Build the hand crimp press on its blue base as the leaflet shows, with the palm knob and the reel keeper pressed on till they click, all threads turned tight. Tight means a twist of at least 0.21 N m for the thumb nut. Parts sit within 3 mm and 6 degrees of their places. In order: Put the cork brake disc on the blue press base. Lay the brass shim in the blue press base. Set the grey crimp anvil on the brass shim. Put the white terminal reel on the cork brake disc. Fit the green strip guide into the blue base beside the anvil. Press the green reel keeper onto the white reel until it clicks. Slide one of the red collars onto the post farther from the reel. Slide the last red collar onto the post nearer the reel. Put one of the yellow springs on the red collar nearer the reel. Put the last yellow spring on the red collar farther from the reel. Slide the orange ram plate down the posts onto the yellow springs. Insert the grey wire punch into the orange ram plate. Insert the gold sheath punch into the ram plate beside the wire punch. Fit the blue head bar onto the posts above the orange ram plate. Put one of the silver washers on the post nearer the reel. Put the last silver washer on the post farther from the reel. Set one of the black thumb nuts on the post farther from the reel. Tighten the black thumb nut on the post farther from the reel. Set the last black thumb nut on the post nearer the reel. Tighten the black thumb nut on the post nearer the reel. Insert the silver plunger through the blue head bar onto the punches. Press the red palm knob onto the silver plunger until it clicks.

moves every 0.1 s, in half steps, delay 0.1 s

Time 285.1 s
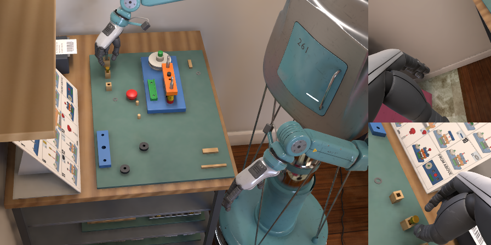C549 R458813581501600499423500436016t515525624i515569626m507544574e543746605 L563799442500600500583500555097t515512623i521394624m504394625e653773461

hold
hold
hold
R498508496
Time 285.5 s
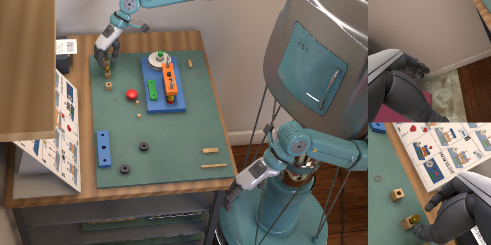C549 R458815581500600500423500436016t515525624i515569626m507544574e543746604 L563799442500600500583500555097t515512623i521394624m504394625e653773461

R498516490
R498526493
R500528497
R500518500
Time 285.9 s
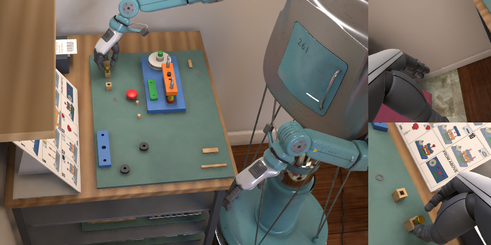C549 R458819580500600500423500436016t515525624i515569626m507544574e541748601 L563799442500600500583500555097t515512623i521394624m504394625e653773461

hold
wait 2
Rt500504500i500495500
hold
Rt500504500i500495500
